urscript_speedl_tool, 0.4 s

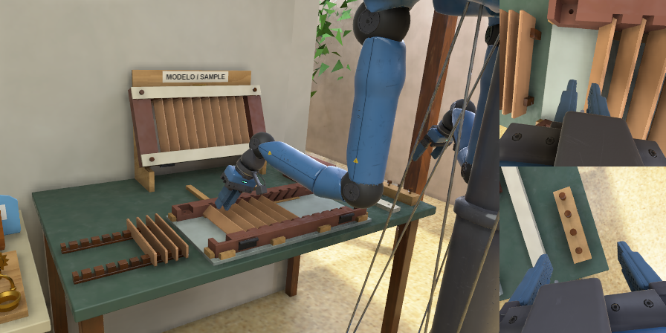R 675 377 1466, -22 85 47, 90 0 43, 94. L -56 476 1142, -48 87 11, 78 36 50, 19. Base. Camera 558, 2 30 96, 100 -5 0

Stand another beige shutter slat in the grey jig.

speedl(in_tool([0.000, 0.000, 0.000, 0.00, 0.00, 0.00]), a=5) # right
rq_move(0) # right
speedl(in_tool([-0.023, -0.218, 0.069, -0.33, 0.00, -0.11]), a=5) # left
rq_move(204) # left
set_base([0.000, 0.000, 0.000])
